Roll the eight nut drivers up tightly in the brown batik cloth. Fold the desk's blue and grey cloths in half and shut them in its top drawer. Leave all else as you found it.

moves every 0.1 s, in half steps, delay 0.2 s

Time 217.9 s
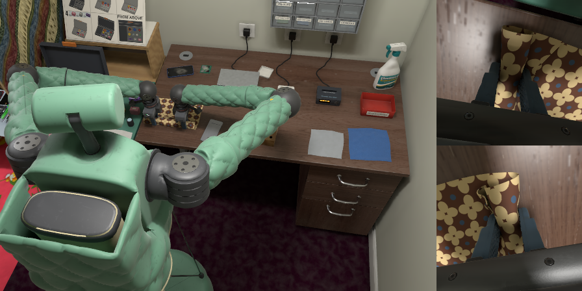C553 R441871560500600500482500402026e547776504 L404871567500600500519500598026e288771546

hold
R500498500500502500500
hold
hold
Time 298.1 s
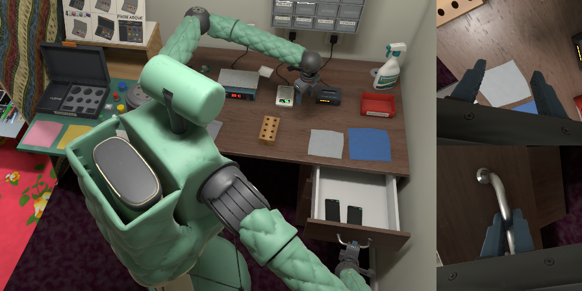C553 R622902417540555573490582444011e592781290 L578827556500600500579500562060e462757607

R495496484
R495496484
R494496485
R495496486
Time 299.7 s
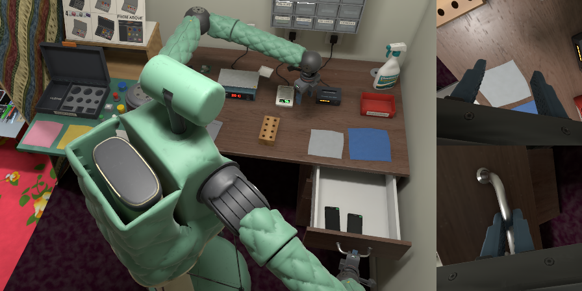C553 R620902408539556573490582443011e590775286 L578827556500600500579500562060e462757607

R496496485
R495498484
R495498484
R495498484
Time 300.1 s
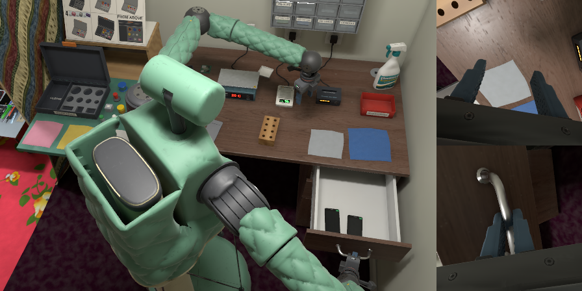C553 R620902406539556573490582443011e590774285 L578827556500600500579500562060e462757607

R495498484
R495498484
R495498484
R495498484
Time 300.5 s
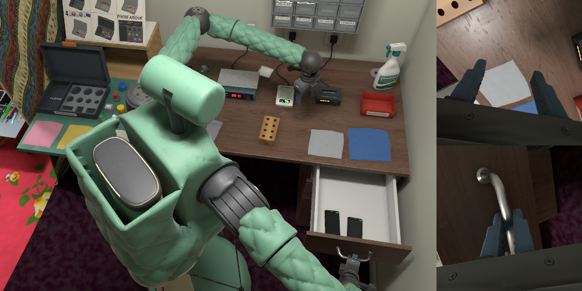C553 R620902403539555573490582443011e589773285 L578827556500600500579500562060e462757607

R496498485
R496498485
R496498485
R495498484
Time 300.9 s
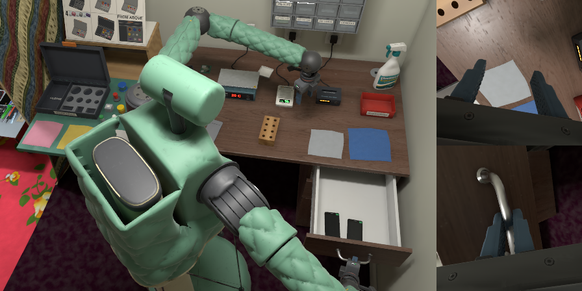C553 R619902401539555573490582443011e589772284 L578827556500600500579500562060e462757607

R495498484
R495498484
R496498485
R495498484
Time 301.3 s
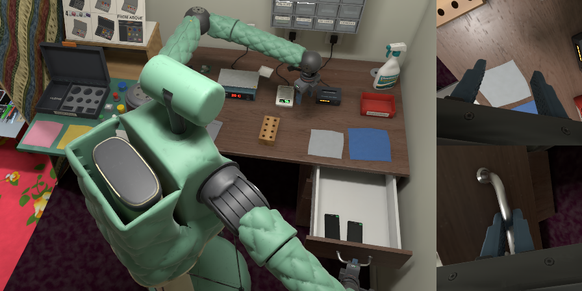C553 R619902398539555573490582443011e589770283 L578827556500600500579500562060e462757607

R495498484
R495498484
R495498484
R495498484
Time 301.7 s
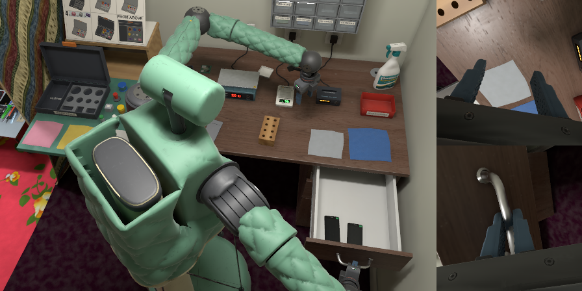C553 R618902396539555573490582443011e588769283 L578827556500600500579500562060e462757607

R495498484
R496498485
R496498485498498499500
R497498488
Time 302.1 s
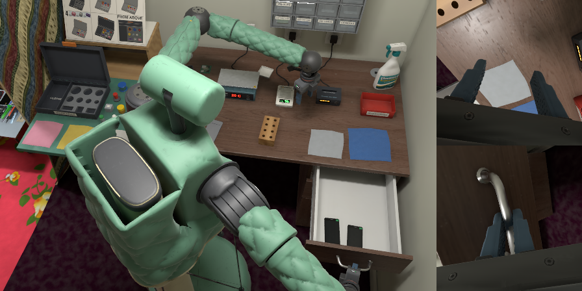C553 R618902394539555573490582443011e588768282 L578827556500600500579500562060e462757607

hold
hold
R497496500500500500500
hold
hold
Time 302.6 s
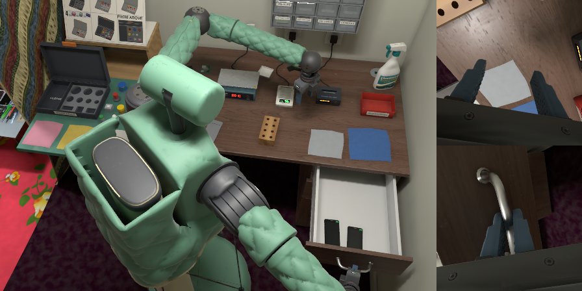C553 R618902393539556573490582443011e588767282 L578827556500600500579500562060e462757607

hold
R498496499500500497523 L497498500500500500475
R498496496500498497500
R498496493
hold
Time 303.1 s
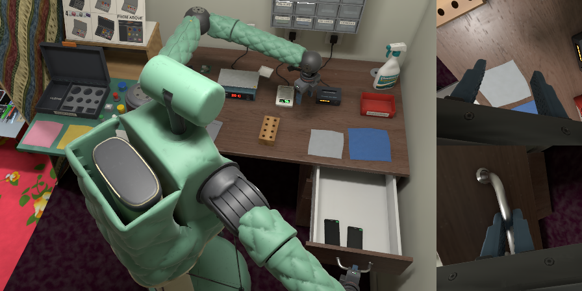C553 R618902393539556573490582444019e588767282 L578827556500600500579500562060e462757607

R497498498498500499500
hold
hold
R497494498
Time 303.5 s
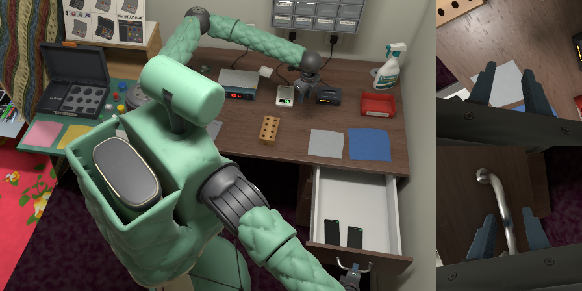C553 R617903392539556573491581443034e588767282 L578827556500600500579500562035e462757607

R496492495
R493488490
R489484484
R486480482
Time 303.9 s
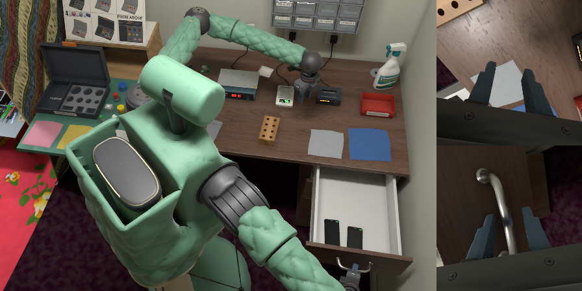C553 R617902391539556573491581443034e588765281 L578827556500600500579500562035e462757607

R486478482
R489474482
R491466483
R491458488499504502500
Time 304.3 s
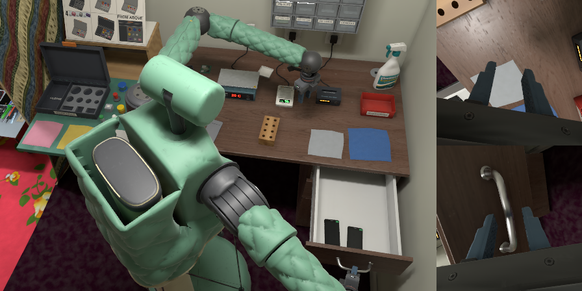C553 R615898387539556573491581443034e587759279 L578827556500600500579500562035e462757607

R493450492498508506500
R494442498496512509500
R497438500496512509500
R499436504498512509500
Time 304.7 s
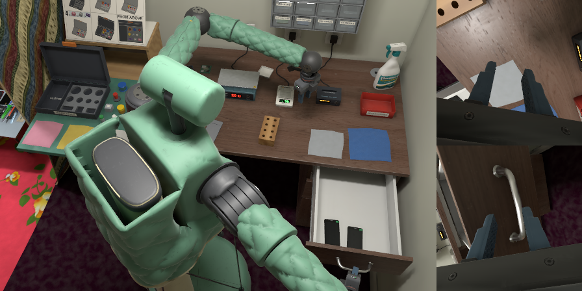C553 R613889384541558570486580442034e586749277 L578827556500600500579500562035e462757607

R500434507498512509500
R500438513496512509500
R503444520496512509500
R506452532496516512500
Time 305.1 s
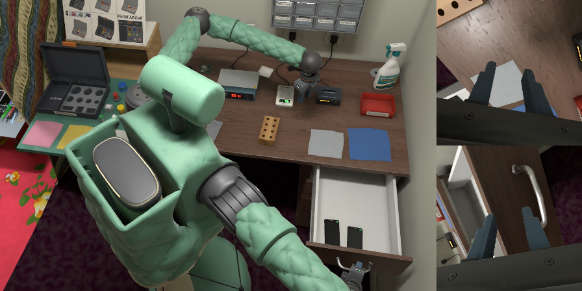C553 R614875385543563565474577442034e584737276 L578827556500600500579500562035e463757607

R509458544495520514500
R510468553494520515500
R512474557492520517500
R513474565492522517500
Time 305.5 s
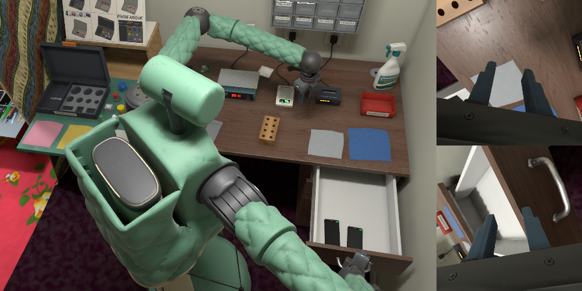C553 R616865395544571555458571443034e585736277 L578827556500600500579500562035e463757607

R513478565494522515500
R512478567495522516500
R513476565495522516500 L500498500
R512476567492522517500 L507500498
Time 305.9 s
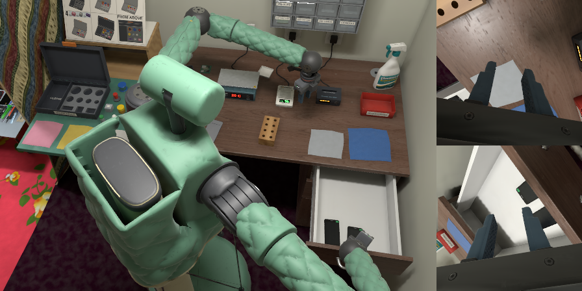C553 R619861408543578545442563447034e588748279 L578828556500600500579500562035e463757607

R514478568492522517500 L515502496
R514478568494520515500 L524506495500506500500
R514478568494520515500 L533510493500514500500
R514476568494522515500e536590568 L544512491500518500500
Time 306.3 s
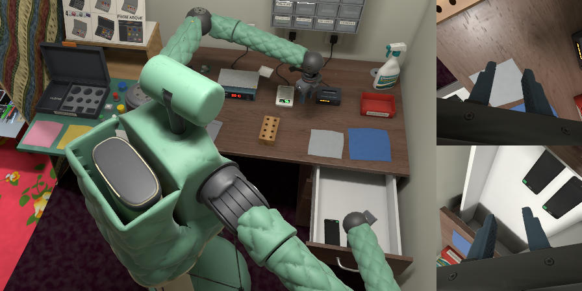C553 R623856423539585534427552455034e593768287 L581828555500600500579500561035e466758606

R514476568494522515500 L553514490501518498500
R514476568492522517500 L557516488500518497500
R514476568492522517500 L556516490498518499500
R514476568494522515500 L557516491500518500500
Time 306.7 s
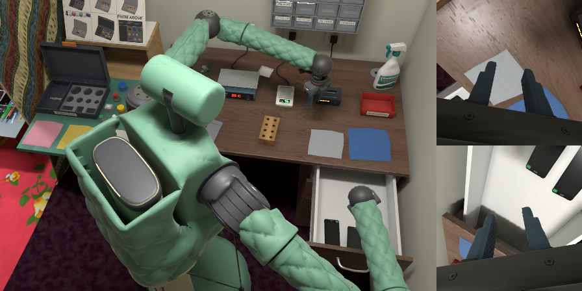C553 R626852438533591524415540466034e601786302 L591832553500600501586500551035e477760601

R514478568494520515500 L560516488501518498500e569510465
R514482564494520515500 L558516486501518498500e565512464
R516484562494522515500 L557516488501518498500e561516463
R516490562496518512500 L557516488500518500500e563514460
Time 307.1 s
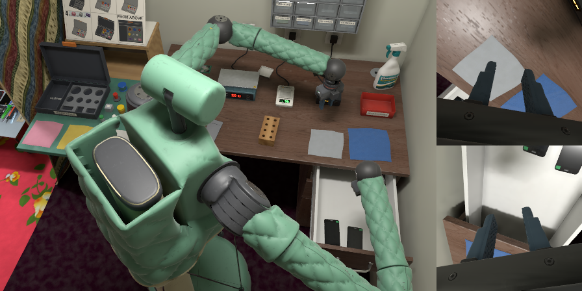C553 R630848453524596514406526478034e608799321 L605836551500600500593500538035e489762595

R517496561497510508500 L556516490500518500500
R518502556496508505500 L558514489500518497500
R519506555499508504500 L558516489500518497500
R519508555498508506500 L560516488501518498500
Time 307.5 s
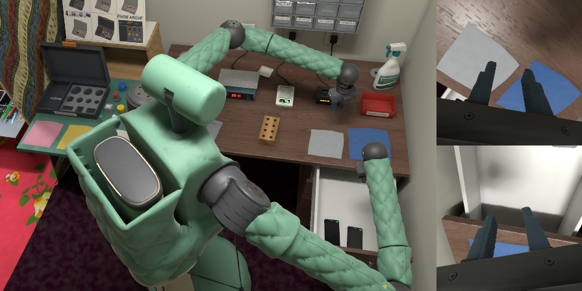C553 R634847466517598508402517489034e612806339 L619841548499600500597501524035e501764588

R517508553496508505500 L557516488501516498500
R517510553496508505500 L557516488500518500500
R518510556498508506500 L556516490500518500500
R519510555498508506500 L553516490501518498500e559514439
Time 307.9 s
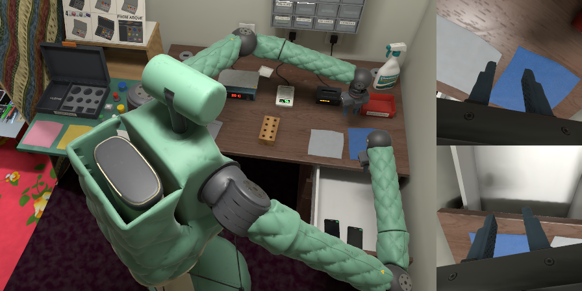C553 R639850478512599505401513495034e614811353 L632845546500600500599500511035e513767578

R519510555499508504500 L548516489500518497500e555512441
R520508553499508504500 L543516490500514497500e556520440
R518510552498508506500 L537518491501510498500
R520508553496508505500 L533518490501506498500
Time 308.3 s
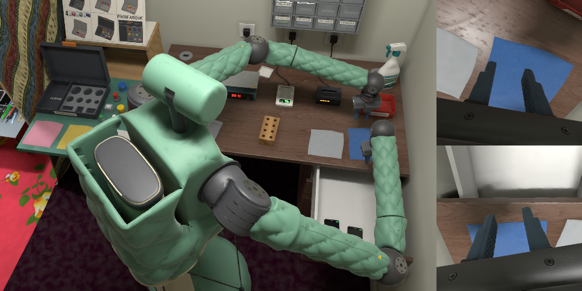C553 R644853491508600503400508501034e615814368 L644850544500600499600500497035e523769568

R518510552498508503500 L527518491500506500500
R515512546499508504500 L523518493500506500500
R513512540498508506500 L519518492501506498500
R510514530498506503500 L512520494501504498500
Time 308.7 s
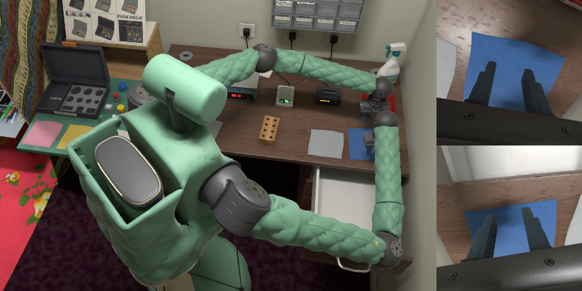C553 R648856502503600500400503507034e615815381 L652855542499600499600500492035e529772559

R504516521 L506520495
R503518512 L504520498
R500520507 L501520498
R499522502 L498520499
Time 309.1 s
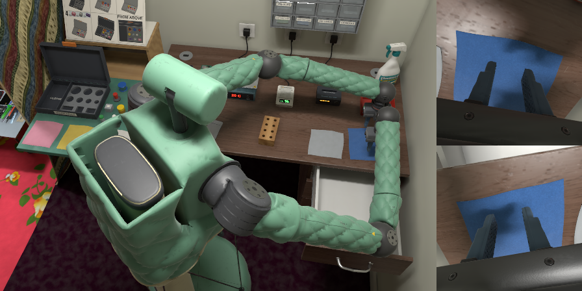C553 R651860508501600499401501510034e614816387 L655860541500600500599500489035e532775555

R497522500 L497522500
R497522500 L496522499
R497522500 L496520499
R498512499 L496510502
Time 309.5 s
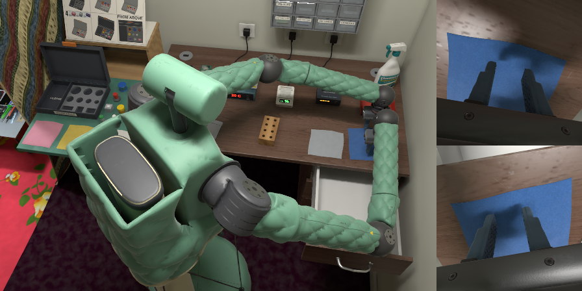C553 R651866509501600499401501510034e613818388 L656866540500600500599500489035e532778553

L497502500
hold
hold
R499498502 L497498500500502500500
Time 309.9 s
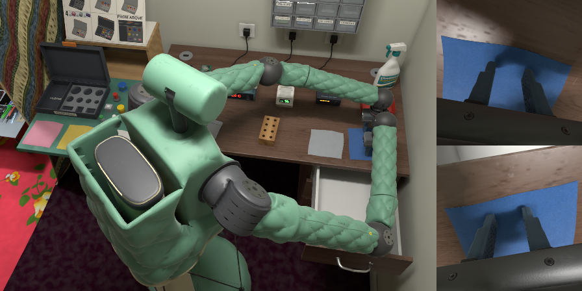C553 R651869508501600499401501510034e612818388 L656869540500600500599500490035e532779552

R499502502502502501500 L497502500
R499504502 L496502499500502500500
R497502500500502500500 L496502499
R496502502500504500500 L496502502500502500500
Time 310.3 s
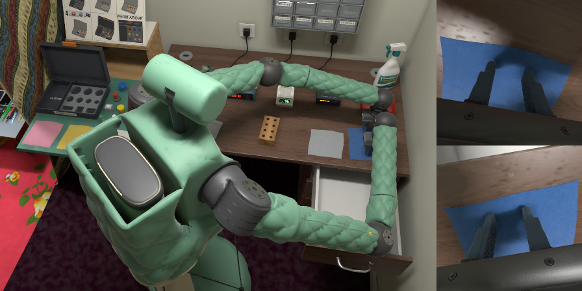C553 R651870509500600500401500511034e612819388 L656869541500600500599500488035e532780551

R496502502 L496504502
R497502500500502500500 L496502499500502500500
R497502500 L496502499e519506469
hold
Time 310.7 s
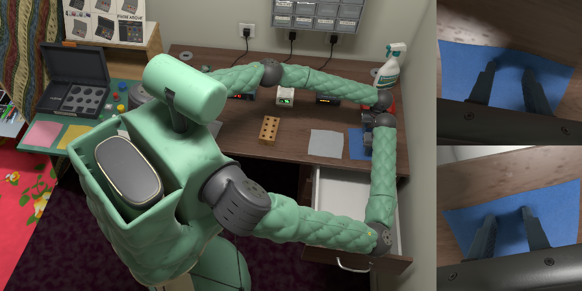C553 R651871509500600500401500513034e612819388 L655871541500600500599500487035e533781551

L497496500
hold
hold
hold
R499500502 L497498500
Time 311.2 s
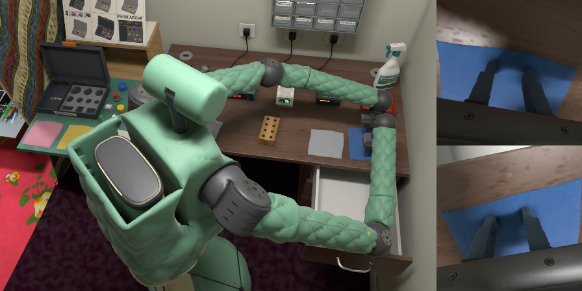C553 R651871509500600500401500513034e611820388 L655871541500600500599500487035e533780551

R499502502 L497500500
R497502500 L496502499
R496502499 L496502499
R497502500 L496502499
hold
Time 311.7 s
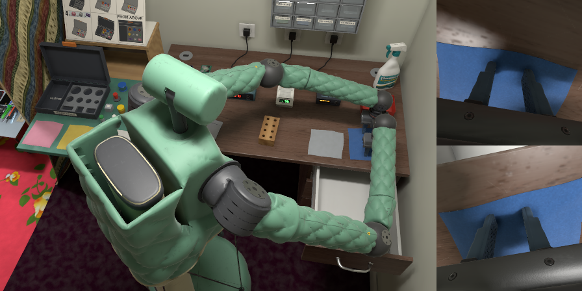C553 R651872509500600500401500513034e611820389 L655872541500600500599500487035e533780550

R498504499
hold
hold
R497502500500502500490 L496502499500502500490
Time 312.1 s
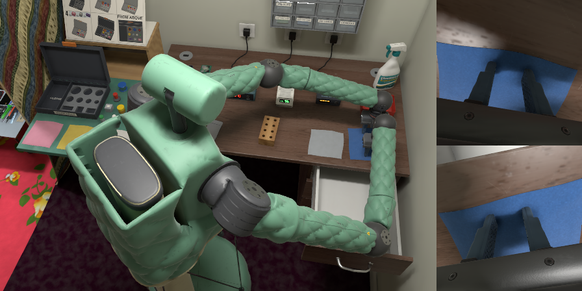C553 R651872509500600500401500513034e611820389 L655872541500600500599500487035e533780550

hold
R498502499500500500500
hold
L496502499500500500497
hold
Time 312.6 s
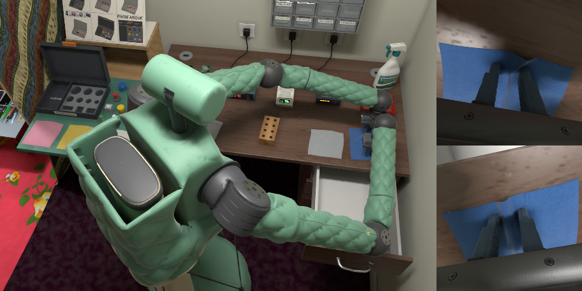C553 R651872509500600500401500514024e611820389 L655872541500600500599500486026e533780550

hold
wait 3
R497502500500500500490 L496500499498500499490
hold
L496502499
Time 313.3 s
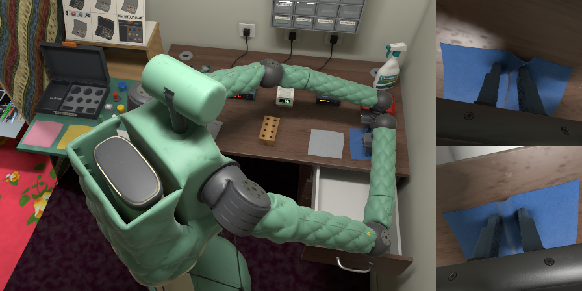C553 R651872509500600500401500514019e611820389 L655872541500600500599500486023e533781550

R497502498500500500497
hold
hold
hold
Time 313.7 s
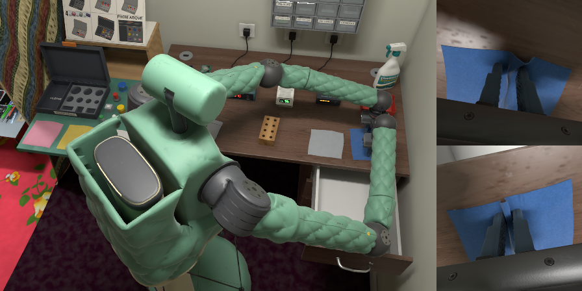C553 R651872509500600500401500514012e611820389 L655872541500600500599500486013e533781550

hold
R497504500
R497504500500500500503
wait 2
R497502500500500500497
hold
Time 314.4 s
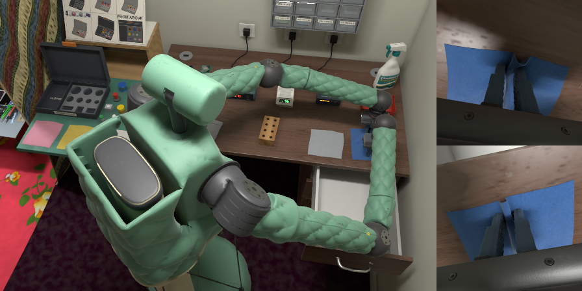C553 R651872509500600500401500514014e611820389 L655872541500600500599500486013e533781550

hold
hold
R497504498500500500494 L496500499500500500493
R497502498500500500494 L496502499500500500493
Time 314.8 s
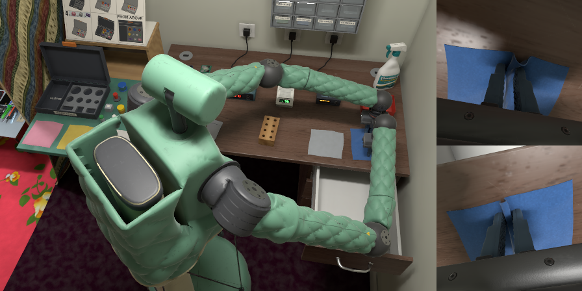C553 R651872509500600500401500514011e611820389 L655872541500600500599500486013e533781550

L496502499500500500494
L496502499500500500495
R497504500
hold
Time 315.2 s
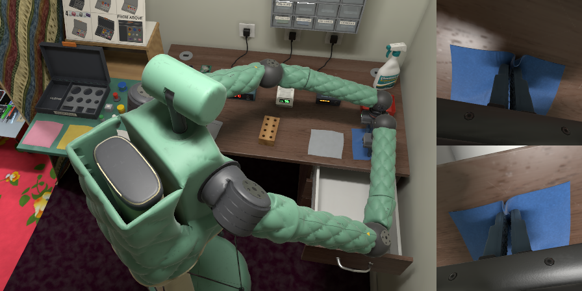C553 R651872509500600501401500514007e611820389 L655872541500600500599500486004e533781550

R496502499
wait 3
R497504500
L496500499
hold
hold
R496498499 L497496500500498500500
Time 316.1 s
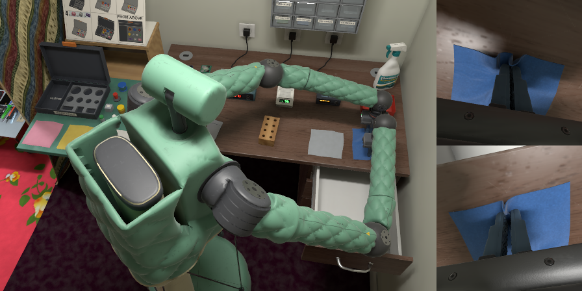C553 R651872509500600500401500514007e611820389 L655872541500600500599500486002e533781550

R496492499 L497492500
R498488499 L496488499
R498484499 L496484499501500498500
R496478499 L496478499
R497474500 L494474501
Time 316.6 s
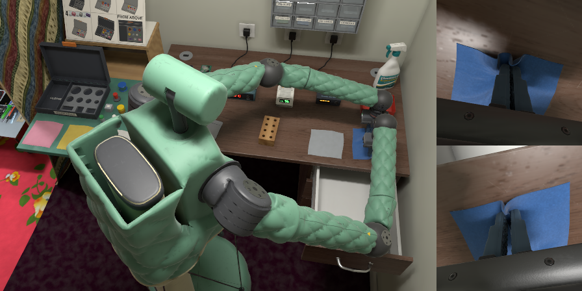C553 R651871509500600500401500514007e611820388 L656871541500600500599500487002e532780551

R497474500 L496472502
R497474500 L499474502
R500474500 L497474500
R500474500 L496474499
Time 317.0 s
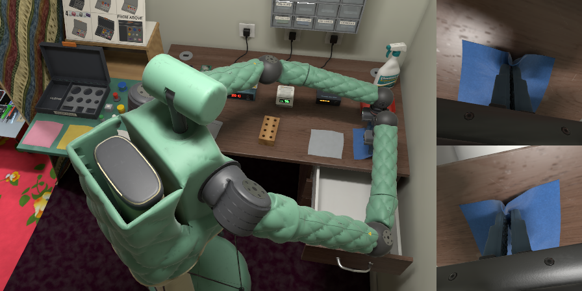C553 R651865509500600501401500514007e612818388 L655865541500600500599500487002e532777553

R497474500 L497474500
R496474499 L497474500
R497474500 L496474499
R497474500 L497474498
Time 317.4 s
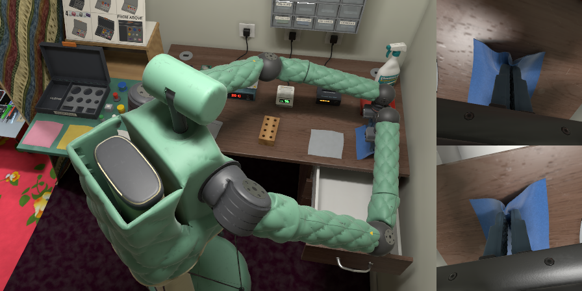C553 R651861509500600501401500514007e613817388 L655861541500600500599500487002e531775555

R497476500497500500500 L498474499e516494479
R497474500 L497474500e517492481
R497474500500500500500 L496474502
R498474499 L497476500
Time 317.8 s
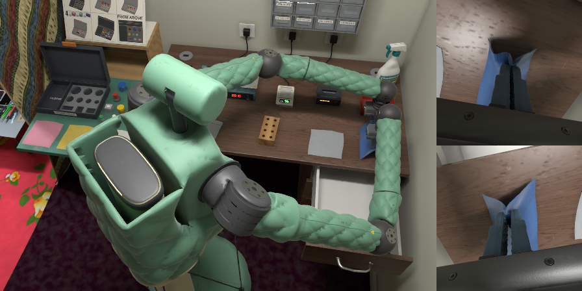C553 R651856509500600499401500514007e614815389 L655855541500600500599500486002e531771557

R497474500 L497472500
R497474500 L496472499
R497474500 L497474500
R497476500 L497476500
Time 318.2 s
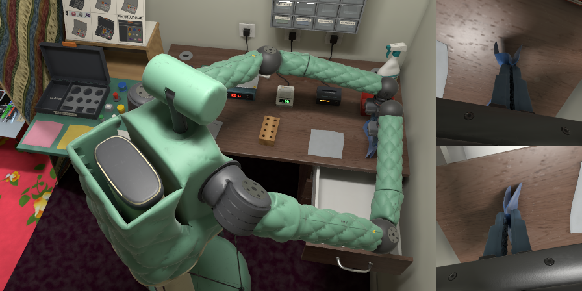C553 R651851509500600500401500514007e615813389 L655850541500600500599500487002e531769558

R497484500 L497484500
hold
hold
hold
